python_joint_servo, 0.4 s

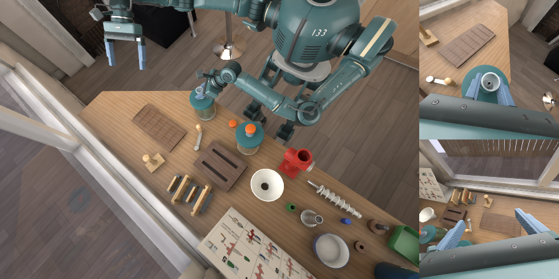R joints 107 53 -67 63 -87 84 -12, 613 -385 403, 64 29 -71, 41 -91 -1, 110. L joints 77 -6 -71 83 -124 67 24, 470 -233 176, 34 -61 -71, -88 -48 0, 32. Torso joints 408. Base. Camera 754 185 885, -18 -32 -93, -63 77 -14
right.servo_j([1.875, 0.925, -1.174, 1.094, -1.520, 1.461, -0.205])
right.gripper.move(0.110)
left.servo_j([1.339, -0.102, -1.243, 1.446, -2.157, 1.163, 0.413])
left.gripper.move(0.032)
torso.move(0.408)
base.move(0.000, 0.000, 0.000)

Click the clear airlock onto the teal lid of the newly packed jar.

left.servo_j([1.334, -0.101, -1.247, 1.445, -2.160, 1.158, 0.412])
left.gripper.move(0.022)
